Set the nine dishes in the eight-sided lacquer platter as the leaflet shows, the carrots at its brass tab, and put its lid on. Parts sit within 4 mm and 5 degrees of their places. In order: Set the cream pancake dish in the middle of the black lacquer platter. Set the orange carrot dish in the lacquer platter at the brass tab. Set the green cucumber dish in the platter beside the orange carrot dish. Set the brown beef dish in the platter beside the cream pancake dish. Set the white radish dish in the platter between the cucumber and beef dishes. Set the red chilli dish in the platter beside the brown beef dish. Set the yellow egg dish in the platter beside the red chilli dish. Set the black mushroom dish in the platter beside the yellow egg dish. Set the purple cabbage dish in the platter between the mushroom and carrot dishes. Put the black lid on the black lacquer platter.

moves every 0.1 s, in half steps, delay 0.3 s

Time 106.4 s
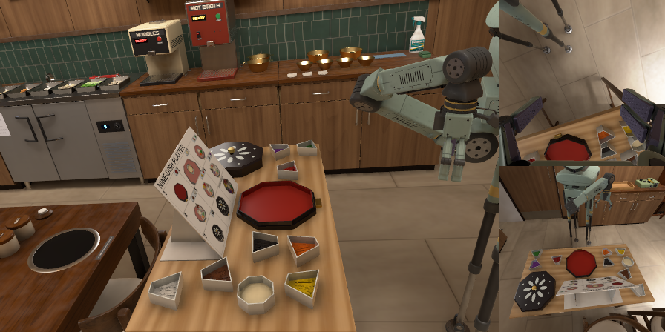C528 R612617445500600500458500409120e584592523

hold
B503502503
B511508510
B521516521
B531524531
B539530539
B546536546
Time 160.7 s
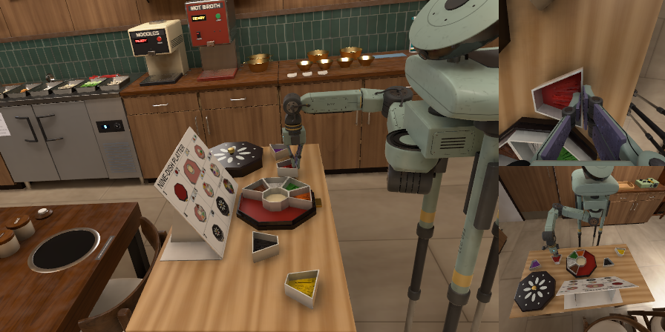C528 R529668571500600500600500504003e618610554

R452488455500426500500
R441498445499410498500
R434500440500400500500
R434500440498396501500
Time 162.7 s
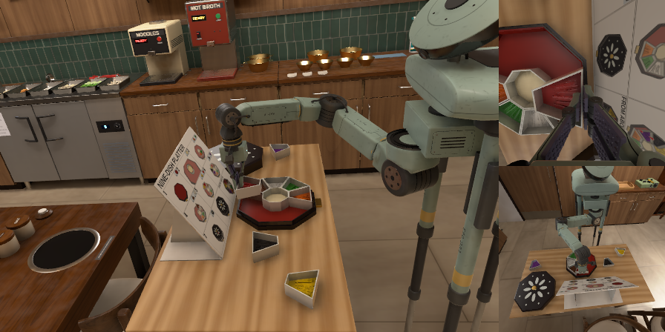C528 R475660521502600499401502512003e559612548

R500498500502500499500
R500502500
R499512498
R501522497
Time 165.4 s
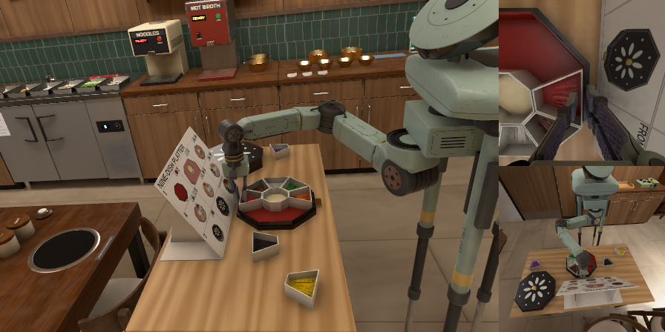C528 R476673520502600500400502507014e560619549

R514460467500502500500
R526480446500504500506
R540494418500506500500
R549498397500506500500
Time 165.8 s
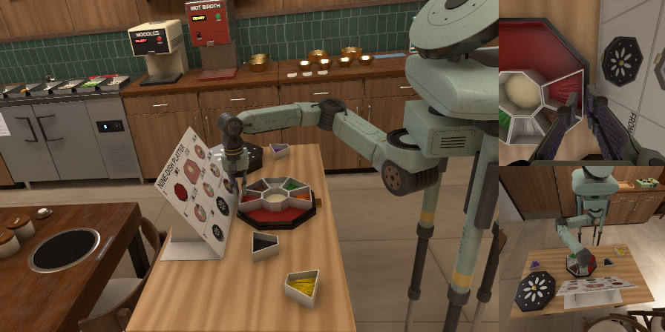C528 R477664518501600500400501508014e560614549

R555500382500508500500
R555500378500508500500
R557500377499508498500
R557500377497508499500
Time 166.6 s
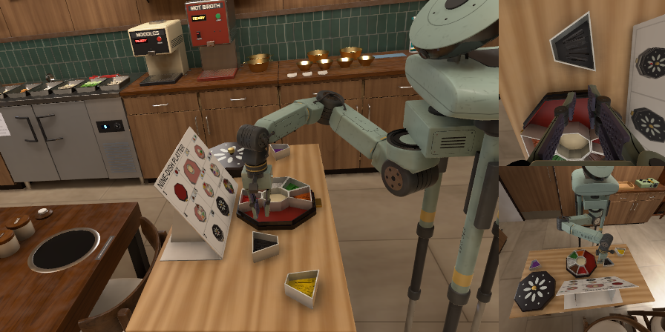C528 R498663474501600501402500518020e553606543

R556500380499508498500e423506436
R557500377500508500500e422498426
R554502381498508501500e421508415
R553506386498508501500e425514410
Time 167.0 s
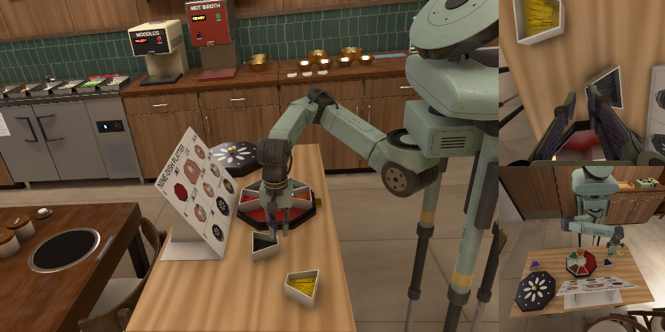C528 R510663449500600500403500523020e540604531

R547514400497506499500
R536516422497504499500
R522512452498504501500
R512508476
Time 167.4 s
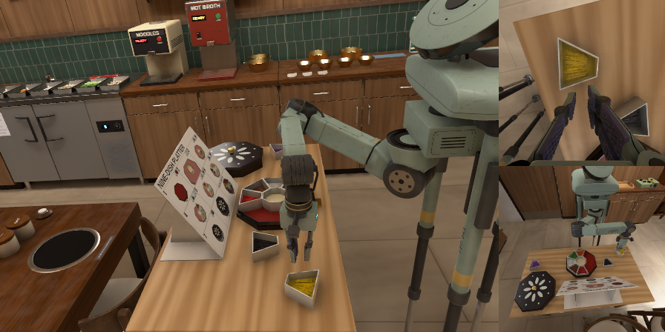C528 R520663427500600501404500528020e528604516

hold
hold
R500500500499500498500
hold
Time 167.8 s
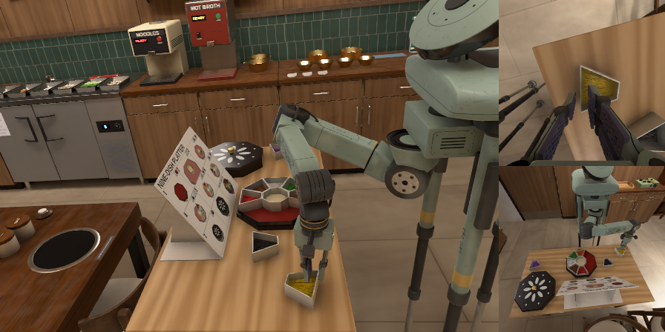C528 R526666415499600501405499531020e522603505

R500502500
R500510500
R499520498
R499530498500498500500
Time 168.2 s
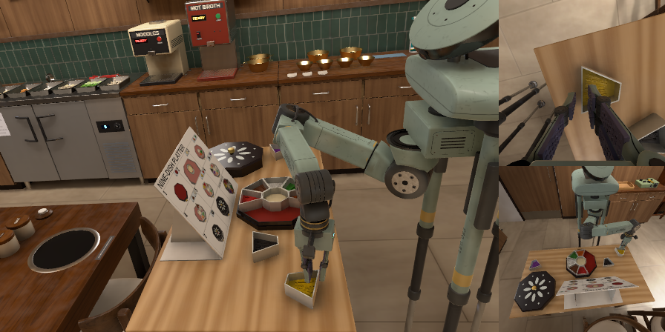C528 R526666415500600500405500531020e522603505

R500536500
R501530502
R500520500500500500480
R500510500
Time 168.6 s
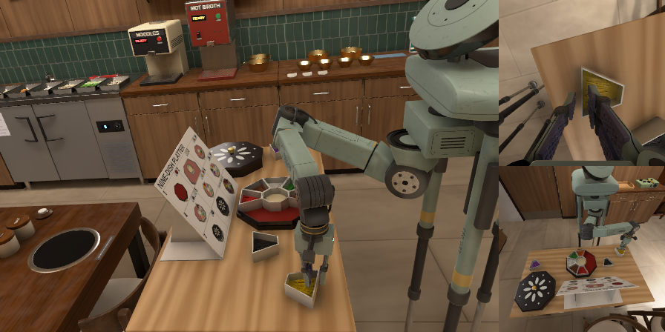C528 R526670415500600500405500531020e521605505

R500506500
hold
hold
hold
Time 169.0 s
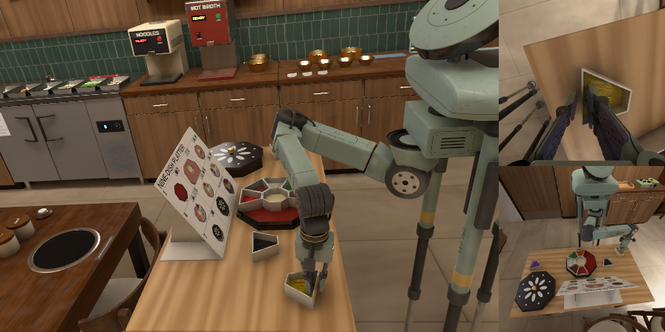C528 R526675415501600500405500530009e520607505

R500498500
R500492500
R500478500
R500452500
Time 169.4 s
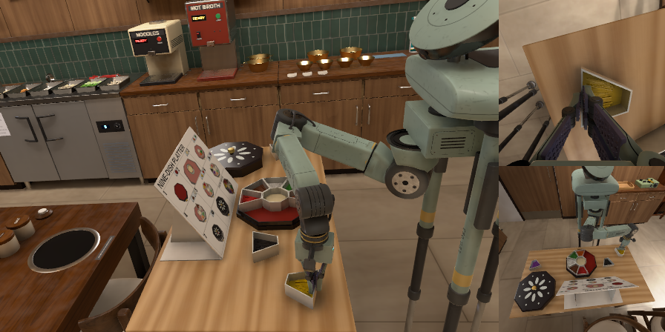C528 R526675415500600500405500530003e520607505

R498430501500502500500
R496428509500508500500e511484512
R489436522500516500500e506508520
R473462548500536500500e517516545
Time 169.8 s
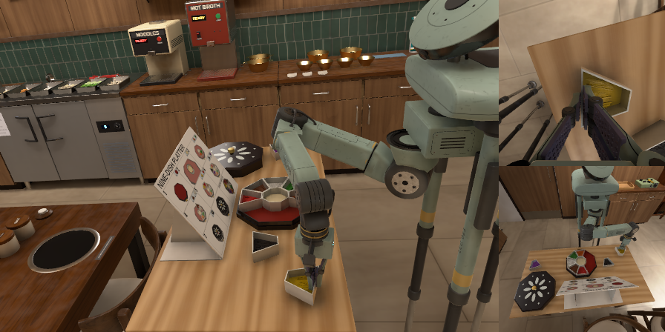C528 R526670415500600500405500530003e521605505

R460484573502554499500
R448496598502572499500
R443498610503582501500
R438500619503588501500
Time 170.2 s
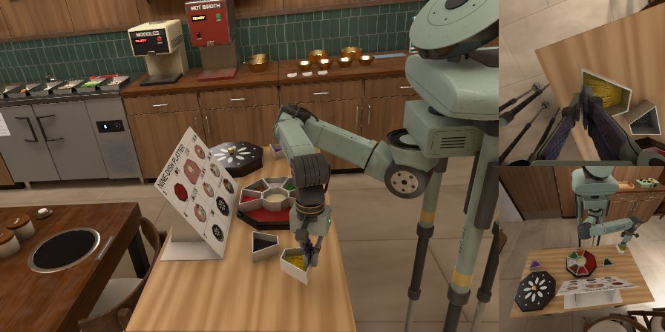C528 R523658420500600500410500543003e524604510

R439500616503586501500
R437500620503588501500
R437500617503586501500
R437500620504588500500
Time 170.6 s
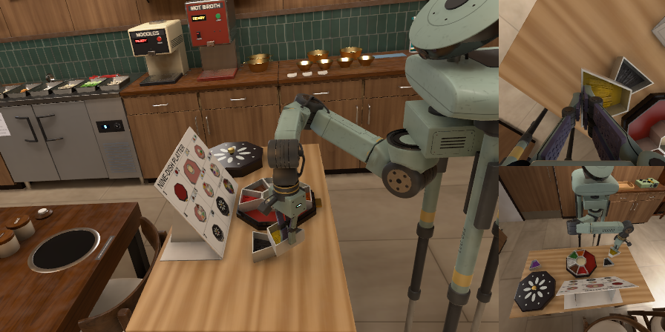C528 R510657445501600500455500589003e542602532

R437498620504588500500e544498528
R437498617505588502500e528522528
R443502610504580503500e517522520
R450512594503570501500
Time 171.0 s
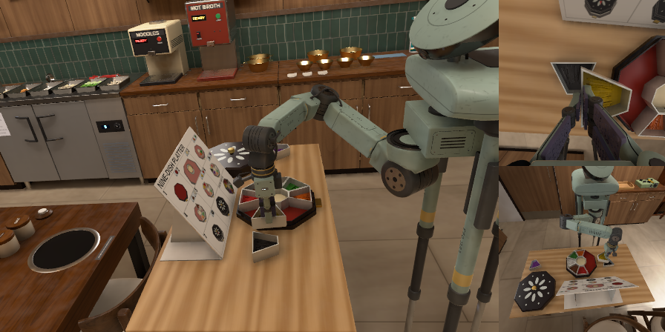C528 R498657467502600500508500600003e552600539

R459518576503558501500
R474518545503534501500
R487510523503516501500
R495504507503506501500
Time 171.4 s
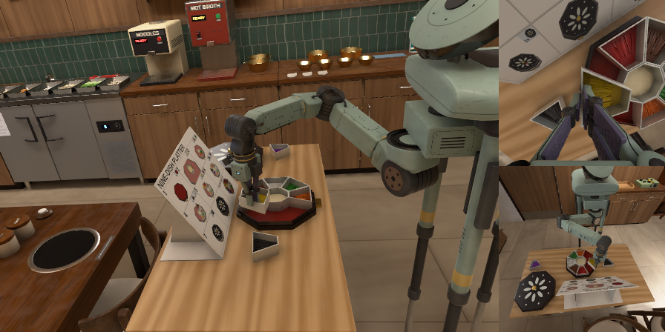C528 R486658490503600500563498578003e557604544

hold
hold
hold
R501510497
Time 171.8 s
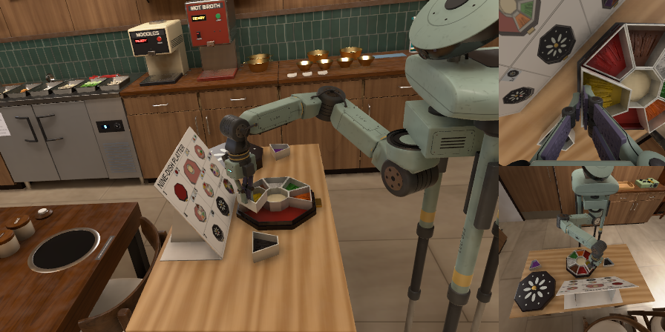C528 R482661497502600502576497565003e557604544

R501520497
R502526499
R503524501
R504520503
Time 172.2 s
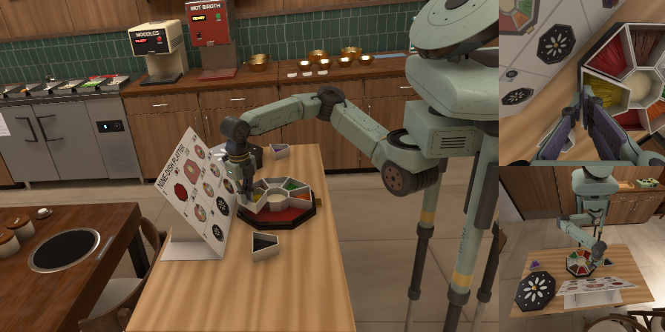C528 R482663497502600502575497566003e557605544

R505518504
R504520503
R501520502
R501520502
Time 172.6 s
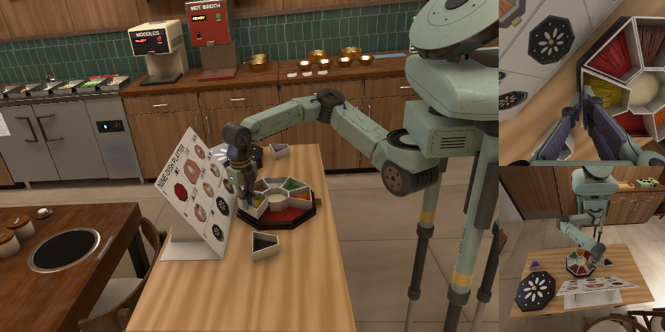C528 R483668497502600502575497566003e557607545

R501518502
R500514500
R500510500
hold
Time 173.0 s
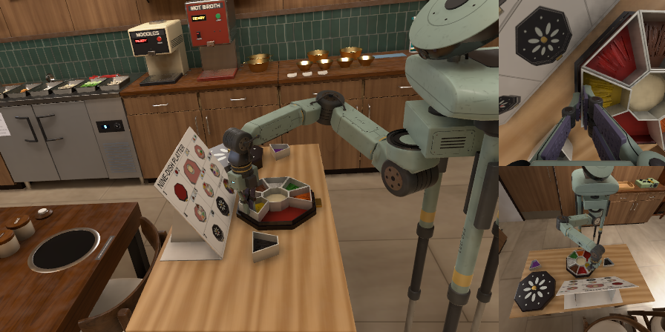C528 R483672497502600502575497566003e558609546

hold
R500502500500500500510
R500500500500500500508
hold
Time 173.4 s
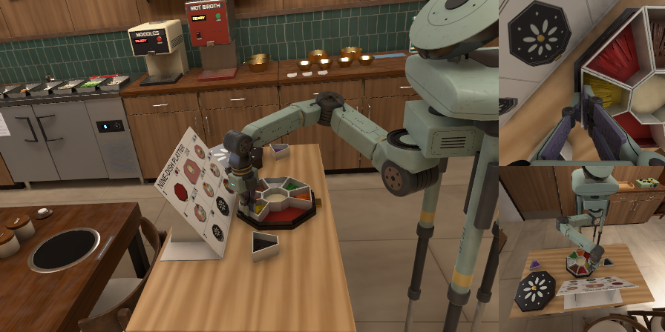C528 R483673497502600502576497565003e557609546

hold
hold
hold
hold
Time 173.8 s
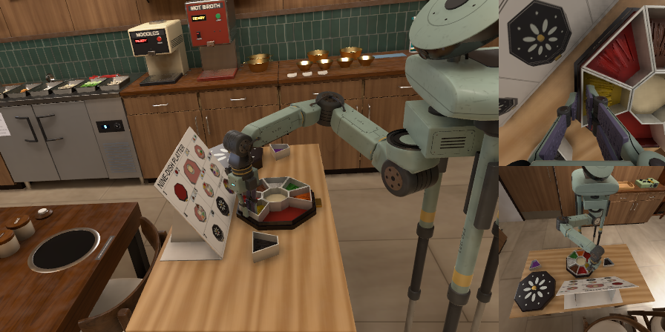C528 R483673497502600501576497566014e557610546

R500488500
R501474497
R501456493500504500500
R501448481500510500500
R502460453501526502500
R506484422499542503506
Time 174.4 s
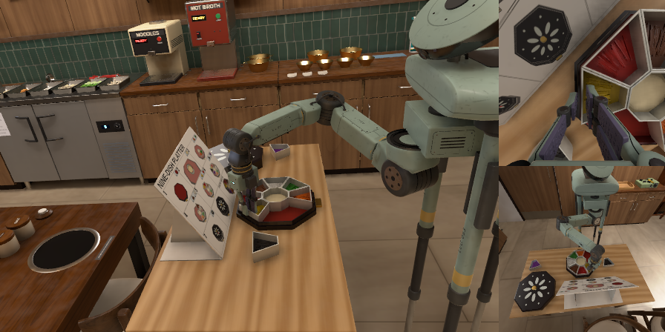C528 R483670497502600501576497565014e558607545

R509498389499558503500e453500471
R511504375499568503500e439508462
R510512377499566503500e440498455
R509516398498556501500
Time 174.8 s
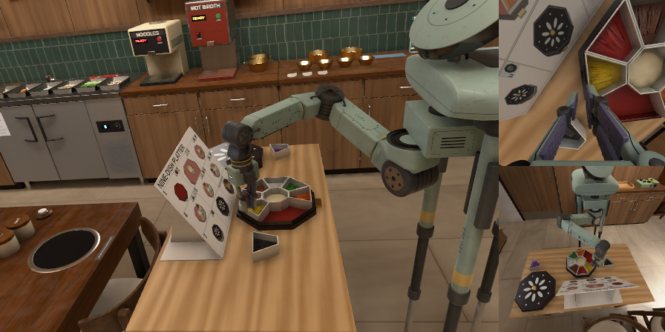C528 R484663488501600501586498551015e555602542

R507514435498536501500
R502510470498518501500
R500504491
hold
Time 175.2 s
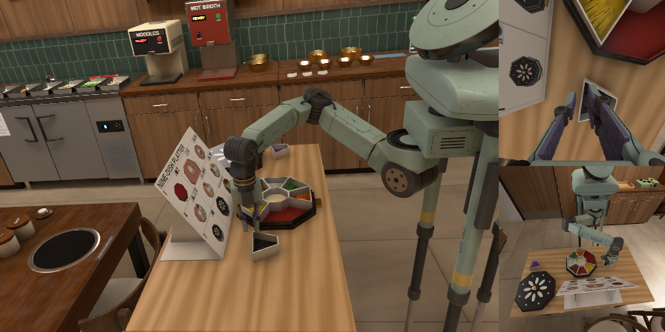C528 R487665461500600500600500505020e542601531

R500500500
hold
R500502500
R500510500
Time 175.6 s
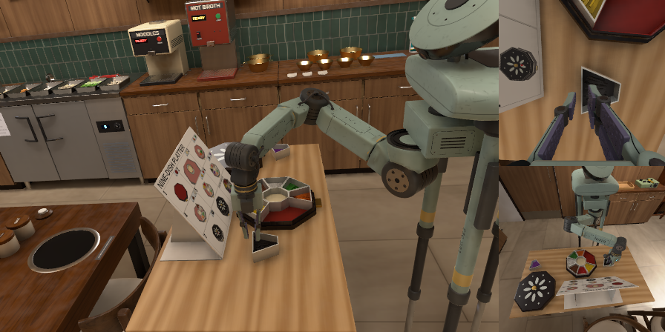C528 R487666459500600500600500500020e541601531

R500520500
R498530501
R499536498
R500530500
R500520500500500500480
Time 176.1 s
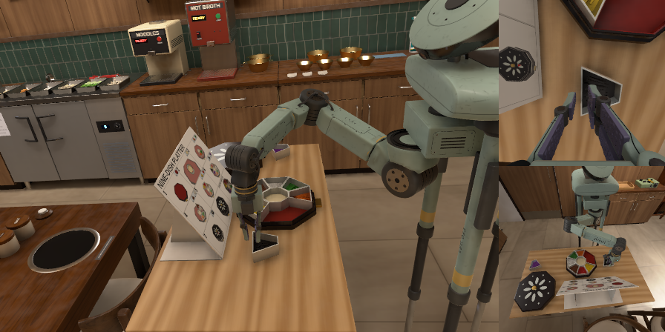C528 R487669459500600500600500500020e541602531

R500510500
hold
R500502500
hold
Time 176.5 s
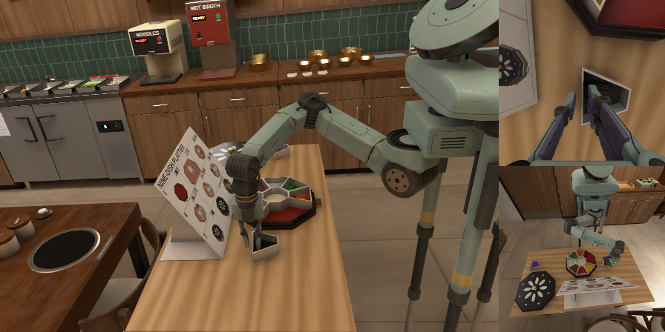C528 R486674459500600500600500500020e540604531

hold
R500500500
R500490500
R500476500
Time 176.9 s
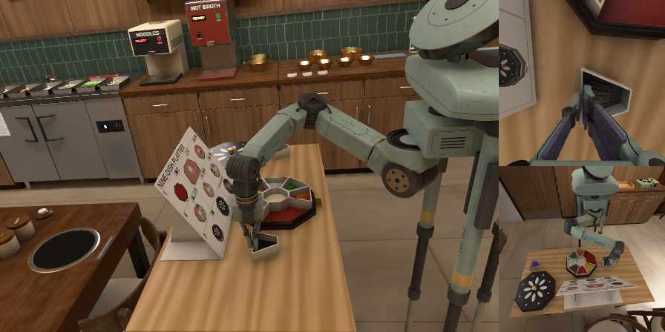C528 R486675459500600500600500500003e540605531

R500448500
R501426502500498500500e507488501
R506424508500488500500e505508509
R512442519500472500500e510512515
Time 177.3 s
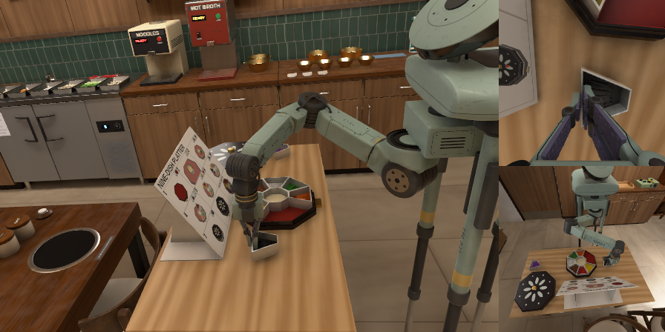C528 R487672459500600500600500500003e541602531

R520466534502446499500e522512525
R532486547502424499500e530526536
R537498557501408497500e546520544
R542500562501400497500e551524545
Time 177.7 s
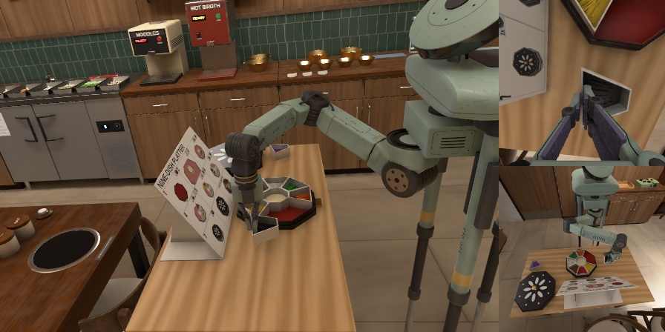C528 R488659461500600500600500510003e543603533

R544500562503396496500
R543502563503396496500e553530540
R536512556503410496500e552518534
R531518545501428497500e552498525
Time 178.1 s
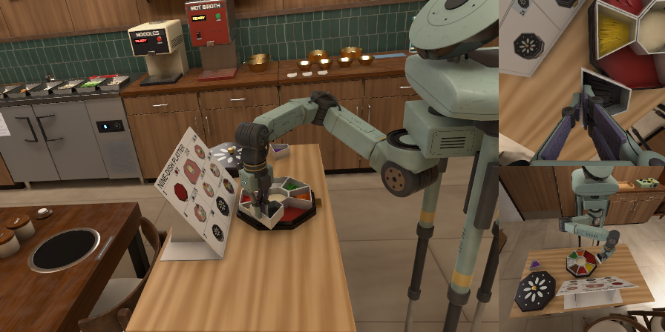C528 R495657472500600501574500567003e552608542

R519516528502452499500e537490514
R510510515502474499500e520496508
hold
hold
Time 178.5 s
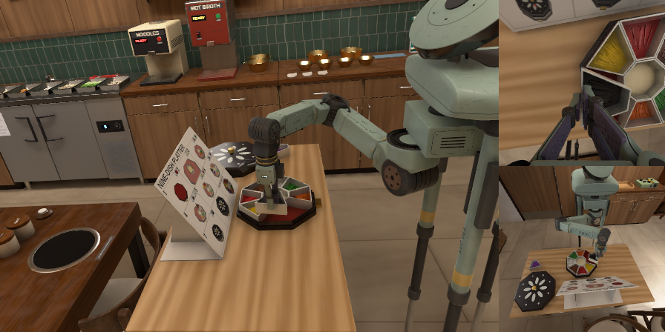C528 R504660485500600502514498599003e565611550

hold
R502510499500498500500
R503522501
R502526504
